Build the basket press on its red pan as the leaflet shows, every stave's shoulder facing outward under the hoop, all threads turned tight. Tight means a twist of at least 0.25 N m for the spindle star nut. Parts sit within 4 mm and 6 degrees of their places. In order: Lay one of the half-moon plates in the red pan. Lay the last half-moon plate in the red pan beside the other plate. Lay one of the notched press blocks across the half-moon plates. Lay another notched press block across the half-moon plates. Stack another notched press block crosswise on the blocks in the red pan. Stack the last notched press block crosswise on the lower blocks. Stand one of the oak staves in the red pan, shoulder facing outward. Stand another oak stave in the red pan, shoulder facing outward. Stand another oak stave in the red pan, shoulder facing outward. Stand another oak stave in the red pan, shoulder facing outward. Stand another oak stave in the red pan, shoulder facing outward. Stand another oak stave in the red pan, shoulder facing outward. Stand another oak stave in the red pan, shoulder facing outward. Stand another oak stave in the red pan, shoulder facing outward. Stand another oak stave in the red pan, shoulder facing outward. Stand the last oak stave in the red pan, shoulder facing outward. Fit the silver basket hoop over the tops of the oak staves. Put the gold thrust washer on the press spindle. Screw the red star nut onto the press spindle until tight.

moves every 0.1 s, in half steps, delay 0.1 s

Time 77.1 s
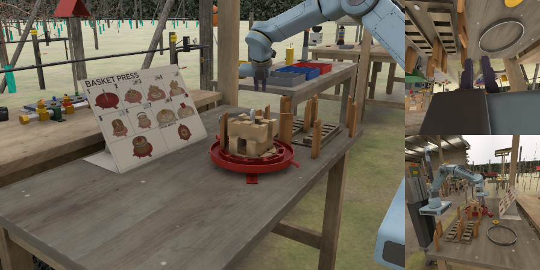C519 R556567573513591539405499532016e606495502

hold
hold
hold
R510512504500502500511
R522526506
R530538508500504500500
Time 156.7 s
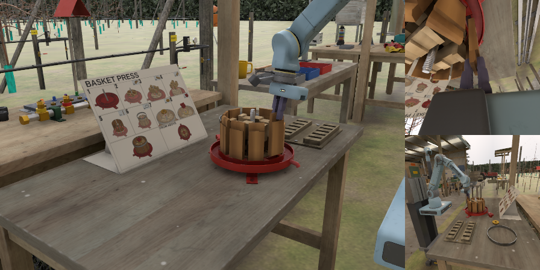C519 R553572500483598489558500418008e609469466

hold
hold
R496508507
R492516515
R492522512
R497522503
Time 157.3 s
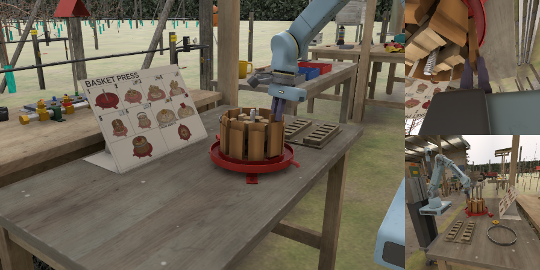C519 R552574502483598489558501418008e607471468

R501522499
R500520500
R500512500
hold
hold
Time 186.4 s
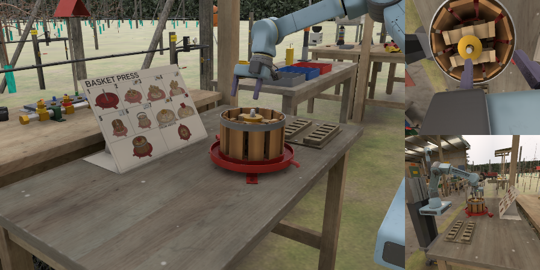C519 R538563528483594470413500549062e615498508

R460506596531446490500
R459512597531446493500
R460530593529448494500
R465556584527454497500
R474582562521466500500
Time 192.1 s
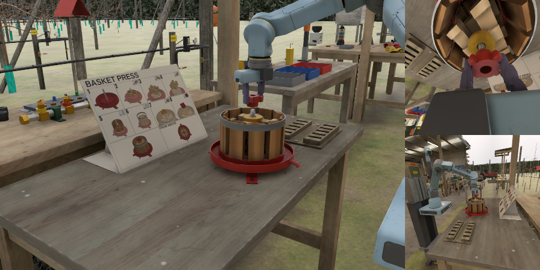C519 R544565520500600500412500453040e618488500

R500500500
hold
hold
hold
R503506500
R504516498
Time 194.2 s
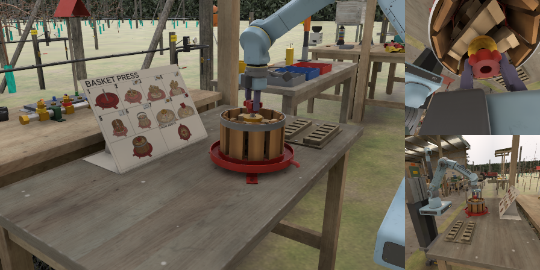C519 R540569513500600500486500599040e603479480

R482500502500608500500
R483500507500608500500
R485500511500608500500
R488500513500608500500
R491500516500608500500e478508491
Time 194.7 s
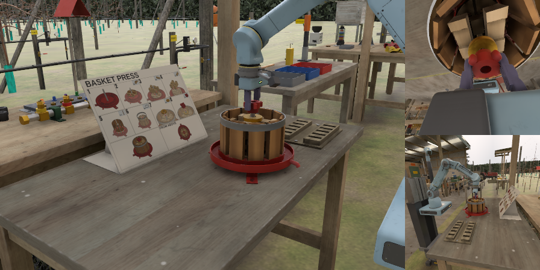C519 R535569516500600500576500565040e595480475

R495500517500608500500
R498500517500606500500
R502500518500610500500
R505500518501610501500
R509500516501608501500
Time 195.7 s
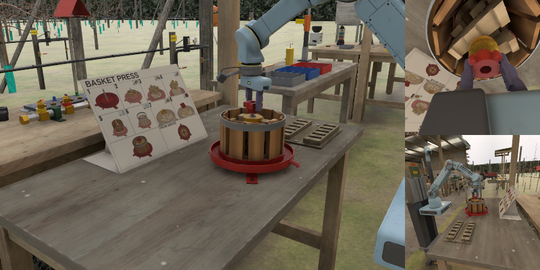C519 R540569524500600500515500401040e585483466

R517500496501608499500
R517500493501608499500e486500474
R514502491501606499500
R513502488501608499500
R510502485501608499500
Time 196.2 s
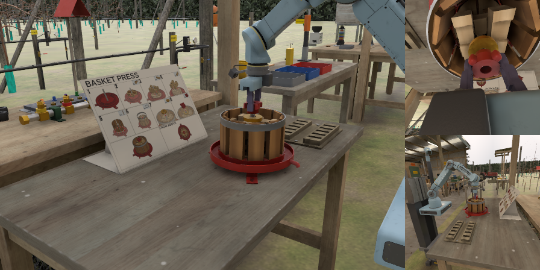C519 R544570522500600500431500428040e581483459

R508502485503604500500
R504500490501566499500
R500500497501526499500
hold
hold
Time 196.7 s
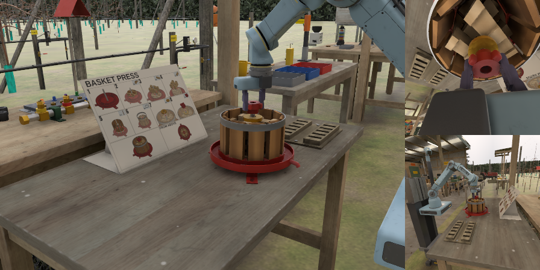C519 R545570519500600500404500471040e577484453

R499502501501498499532
hold
hold
hold
hold
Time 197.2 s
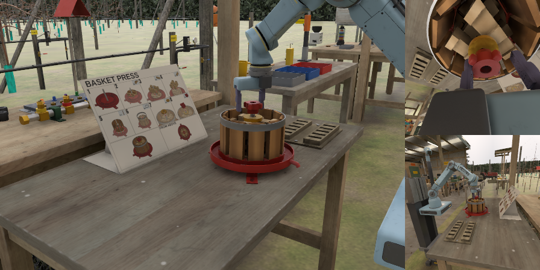C519 R545570520500600500405500470072e577484453

hold
R500502500
R510500506500492500500
R521500513500482500500e502498504
R514498520500448500500e507500517
R494500524499412499500
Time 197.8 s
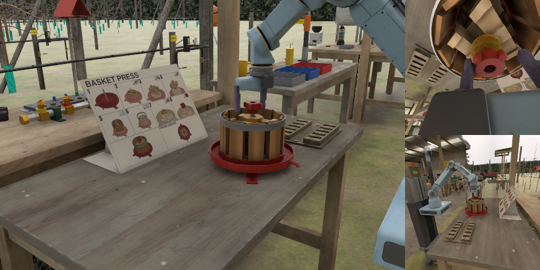C519 R547570522500600501409500459072e578484455

R483500525499396499500
R476500521500392500500
R471498514500390500500
R469498510499392499500
R470500503500392500500
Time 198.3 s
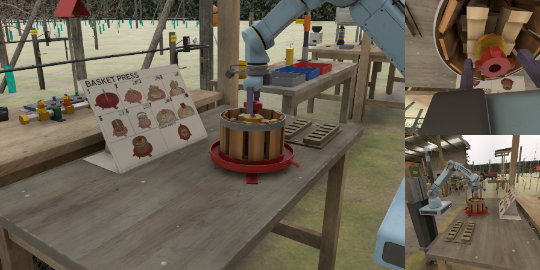C519 R542570527501600501483501401072e582485465

R469502496500392500500
R470500489500392500500
R471500485499392499500
R478500480500392500500
R482500476500392500500
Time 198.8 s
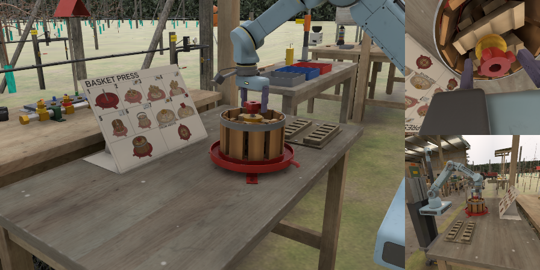C519 R534570525500600501575501434072e585485470

R487500470500390500500
R491500468499392499500
R500500467499392499500
R507500468500392500500
R514500469500392500500
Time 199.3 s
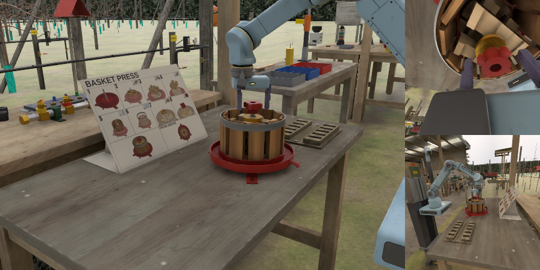C519 R531570517499600501595500530072e591482473

R517500472501392499500
R523500477500392497500e535486518
R526498483499392499500
R531500490500392500500
R531502493500392500500
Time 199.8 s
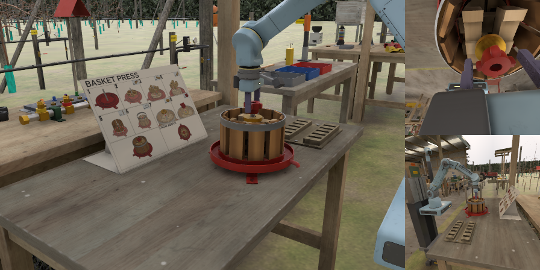C519 R537570511500600501525499597072e600478477

R531500501499392499500
R532500510499390499500
R528500514500394500500
R525500517500396500500
R521500521500396500500
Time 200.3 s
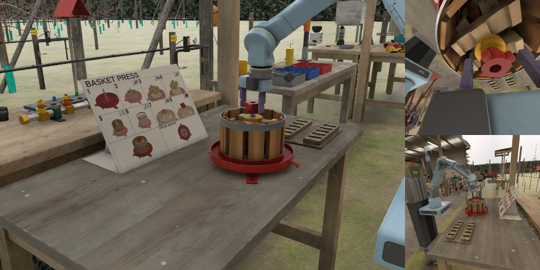C519 R545570512500600501431499573072e609477483

R516502527500396500500
R512502529499398499500e525520541
R506502529499400499500e533534562
R496500523499420499500e528538559
R481498512500448500500e506530538
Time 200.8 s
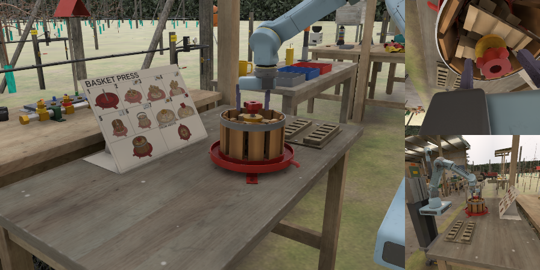C519 R548570519500600500401500487072e617484495

R476500500500474500500
hold
R499502499500498500460
R500500500500500500460
R500500500500500500460
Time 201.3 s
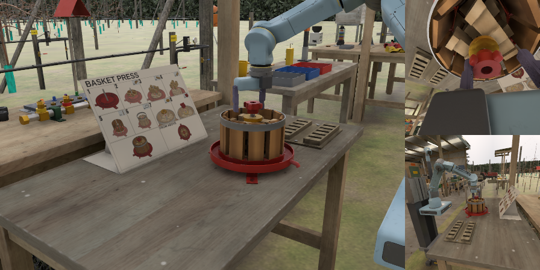C519 R545570519500600500405500469069e616486497

R500500500500502500460
R500500500500502500460
R500500500500500500460
hold
hold
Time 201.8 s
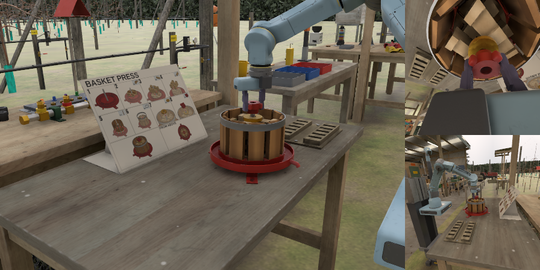C519 R545570519500600500405500470040e615486497

R501500496500522500500
R499500489500564500500
R499500483500592500500
R495500482501602501500
R492500485501602501500
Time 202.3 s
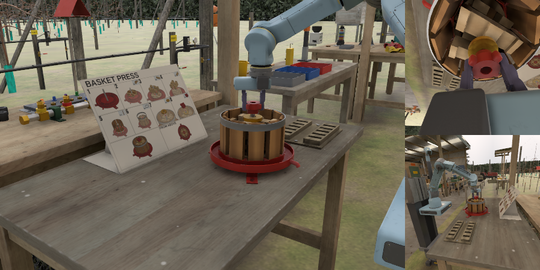C519 R545570517500600500402500519040e613483492

R489500485501604501500
R487500488501606501500
R484500491501608501500
R483498493501606501500e476496479
R481498497501608501500
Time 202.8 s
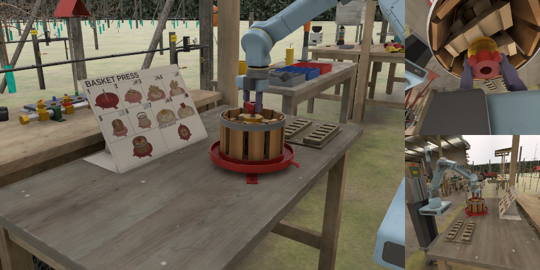C519 R541570514500600500461500592040e606480485

R482498500501612501500
R483498504501612501500
R485498508501612501500
R487498512503612500500
R490500515503612500500
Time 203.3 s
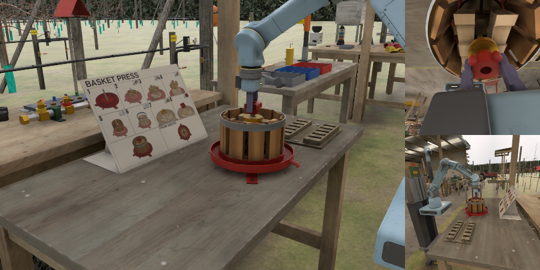C519 R536570515500600500559500581040e598481480

R494500516503612500500
R495500517501612501500
R500500518501612501500e482504487
R505500518501612501500e484504488
R508498518501612501500e483502483
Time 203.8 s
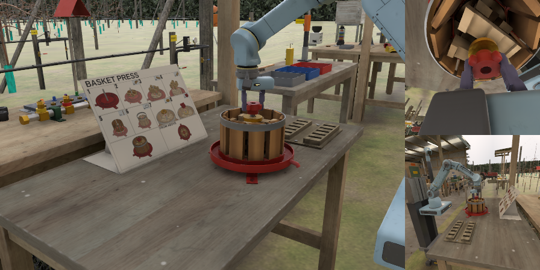C519 R535571520500600501599501489040e592482476

R511498515503614500500e483500480
R513498512503612500500
R516498509501612501500
R517498505501612501500
R517498502501612501500
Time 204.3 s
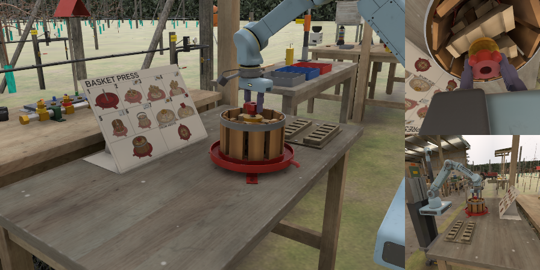C519 R538571524500600501540500408040e588482470

R518498498501612501500
R515500495503612500500
R515500492503612500500
R513500488503612500500
R509500487503612500500e482498466
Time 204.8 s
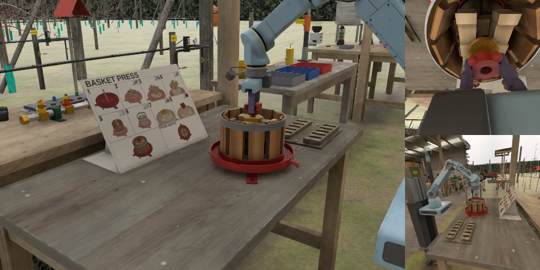C519 R543571522501600500441500419040e583482462

R508500485503608500500
R502500491503570500500
R500500497503526500500
hold
hold
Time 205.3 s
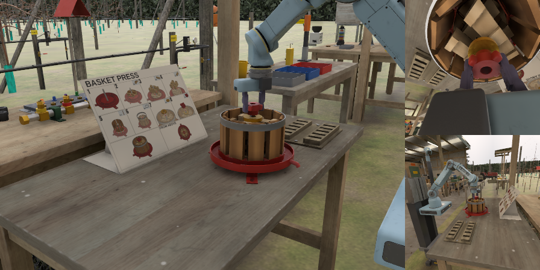C519 R545571519500600500405500470040e581482457

R499500501501500499532
hold
R499500501
hold
hold
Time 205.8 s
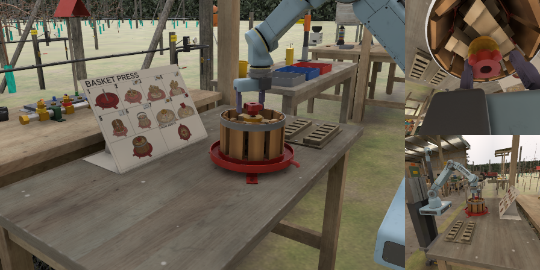C519 R545571520501600500404501471072e580482457

hold
R504500504500494500500
R516500509500488500500e501500501
R519502517500466500500e503502508
R504502522499428499500
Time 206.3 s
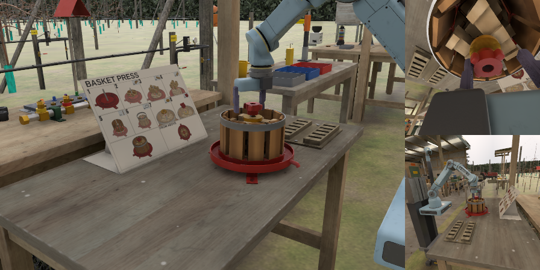C519 R547571521500600501407501464072e581482457

R487500526499402499500
R477500523499392499500
R473500516500390500500
R471500512500390500500
R471500506500392500500
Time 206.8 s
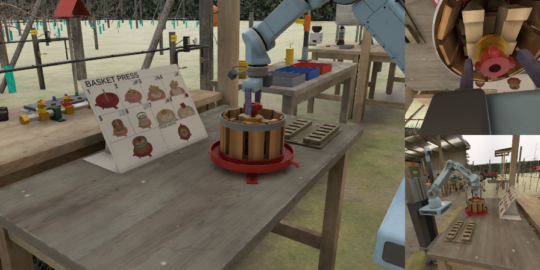C519 R542571527501600501473501404072e584484467

R469500499499392499500
R468500493499392499500
R471500488500390500500
R475500480500390500500
R479500476500392500500
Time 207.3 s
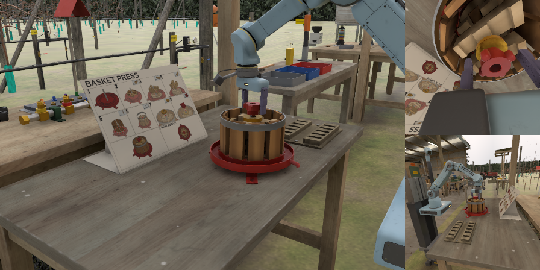C519 R534571525500600501568501427072e587485473

R484500473499392499500
R490500469499392499500e521494516
R497500468500392500500
R504500469500392500500
R510500468499390499500
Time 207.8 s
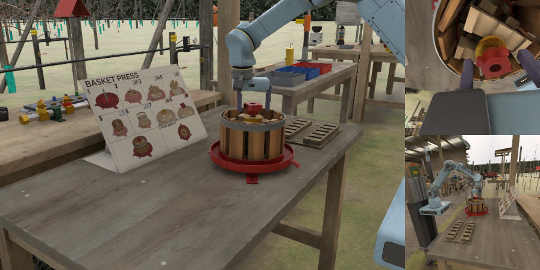C519 R531571517499600501598500519072e592483476

R514500472499390499500
R520498475500392500500
R524498479500392500500
R527500484501392499500
R532502491501390499500
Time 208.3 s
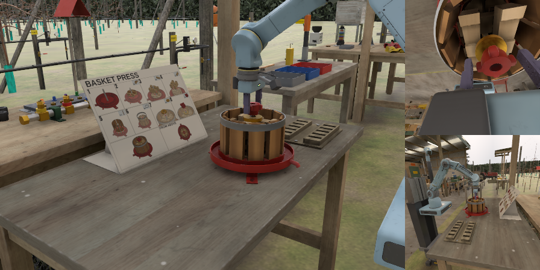C519 R536571511500600501534500594072e600479479

R532500497499392499500
R532500507499392499500e540500530
R529502512500392500500
R526502515500396500500
R522500520500398500500
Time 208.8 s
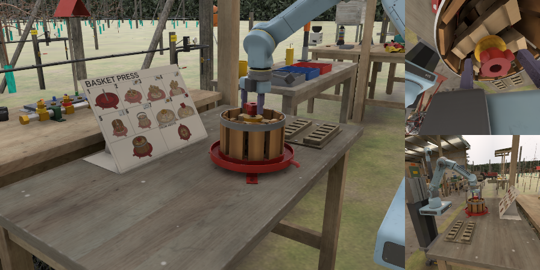C519 R545571512500600501431499573072e610479486

R518500524499398499500
R514500526499398499500
R507500528499402499500
R502500528499406499500e524530548
R490500518500428500500e514534545
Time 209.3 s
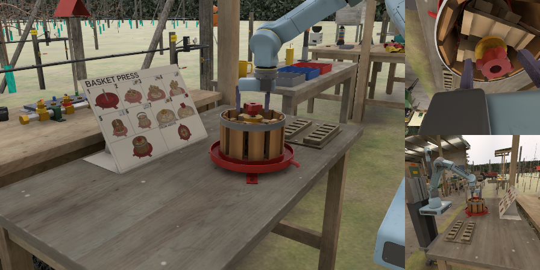C519 R548571519501600500401501488072e617484495

R478500507500460500500
R480500498500482500500
R490500499500496500460
R500500500500500500460
R500500497500500500460
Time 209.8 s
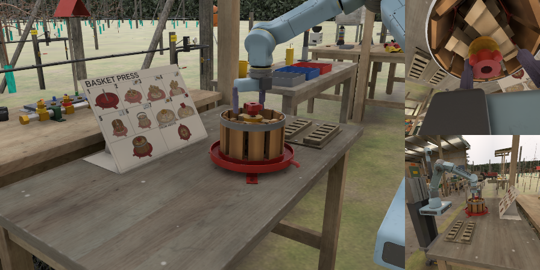C519 R545571520500600500405501470070e616487499

R501500499500500500460
R500500500500500500460
R500500500500500500460
R501500501500506500500
R500500494500540500500
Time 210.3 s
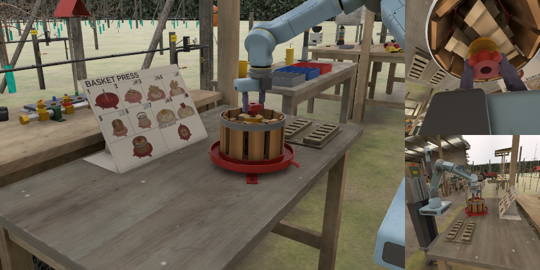C519 R545571519500600500405500470040e616487498

R501500487500578500500
R496502483500598500500
R493500483501602501500
R491500486501604501500
R488500487501606501500e479488476
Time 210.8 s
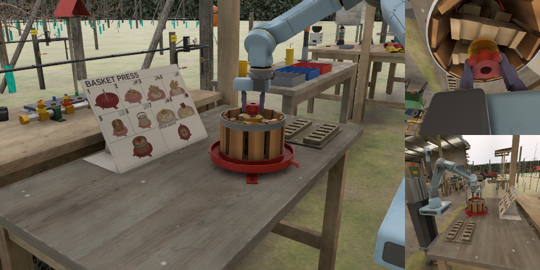C519 R544571516500600500410500544040e611483491

R485500490501606501500e477490477
R485500492501606501500e474492475
R483500495501608501500e473494473
R483500498501610501500e472496475
R482500502503610500500e470498476
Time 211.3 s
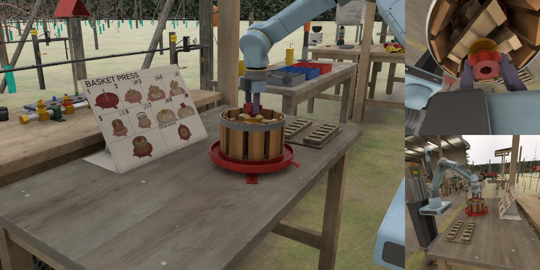C519 R540571513500600500489500599040e605481485

R485500505503612500500
R486500509501612501500
R489500512501612501500
R492500515501614499500
R495500517500614500500
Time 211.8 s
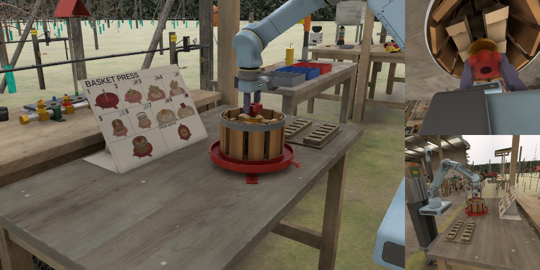C519 R535571516499600500580500560040e597482480

R498500517500612500500
R502500518500612500500
R507500517501612501500e484502485
R509500516501614501500e486500485
R512500513501612501500e485500481
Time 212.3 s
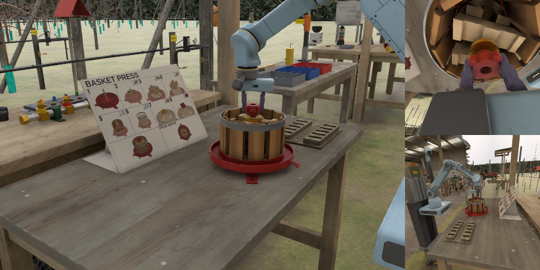C519 R535571521500600501592501461040e592483476

R515500510501612501500e485498478
R516500506503612500500e486496477
R516500503503612500500
R517500499501612501500
R517500496503614500500
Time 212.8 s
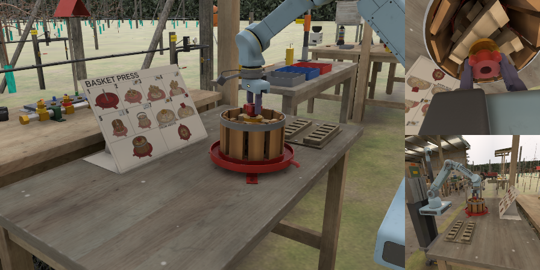C519 R540572524500600500512500401040e588482470

R514500494503612500500
R514500491503612500500
R511502488503608500500
R508502488503598500500
R505502488503590500500
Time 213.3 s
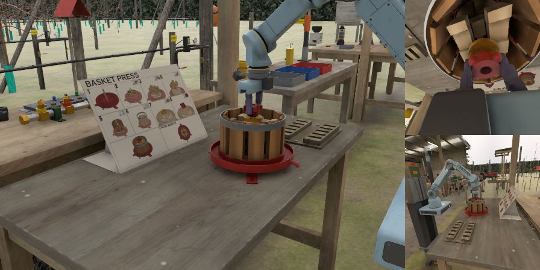C519 R544572521500600500422500438040e583482461

R501500493503562500500
R499500499503526500500
hold
hold
R499500504503500500532
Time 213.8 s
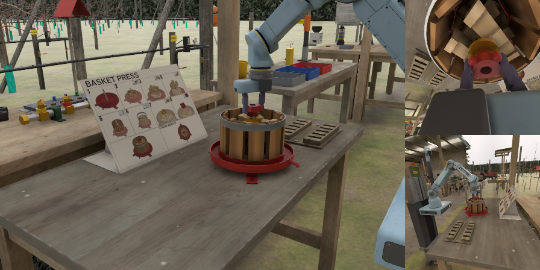C519 R545572519500600500405500470040e581482458

hold
hold
hold
hold
hold
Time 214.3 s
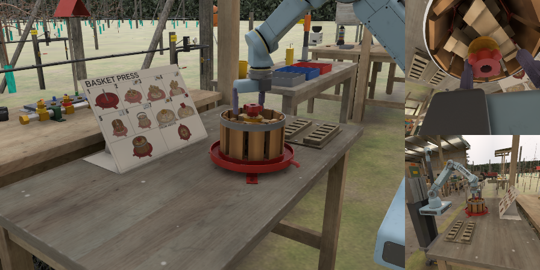C519 R545572520500600501405500470072e581482458

R503500500500498500500
R515502508499490499500e499502499
R521500516499472499500e499502504
R507500522499436499500
R489500525500406500500
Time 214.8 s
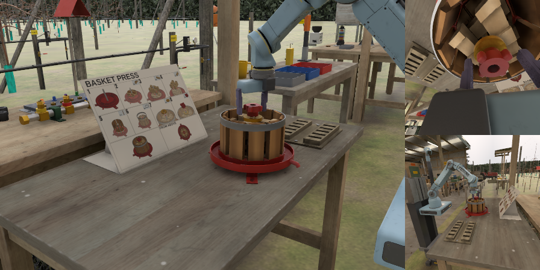C519 R547572523501600500415501448072e581482459

R479500524500394500500
R474500520500390500500
R472500513499390499500
R469500507499392499500
R467498500500390500500
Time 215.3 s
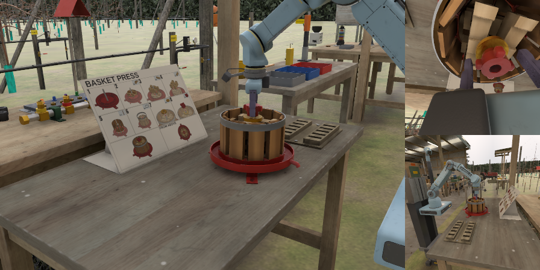C519 R540572527501600501499501400072e584484469

R468498493500392500500
R471500488500392500500
R473502482499392499500
R479500479499392499500
R483500474500390500500
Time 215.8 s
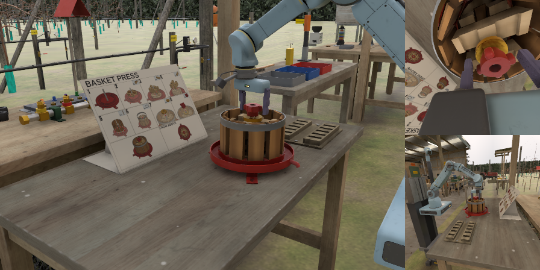C519 R533572524500600501585500447072e587485474

R490500469500390500500e522494514
R495500466499392499500e524492516
R501500469499392499500
R507500468500392500500
R512500471500392500500
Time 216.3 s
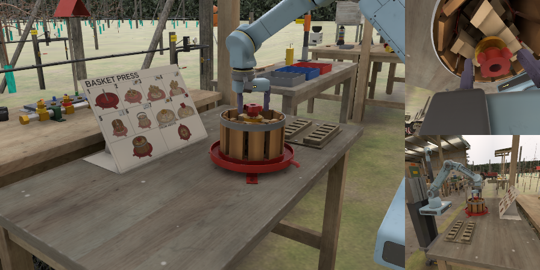C519 R532572515499600501589500545072e593482477

R520500475500392500500
R524500479500392500500
R529500483500392497500
R531500490500390497500
R532500497500392500500
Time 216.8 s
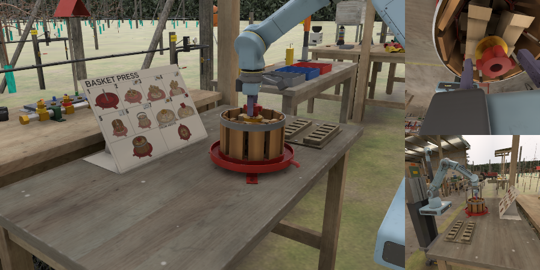C519 R538572510500600501509499600072e602479480

R531500504500392500500
R529500510500392500500e540504530
R526502515499394499500e539508535
R525500520499396499500e533508532
R518500522500398500500e529510531
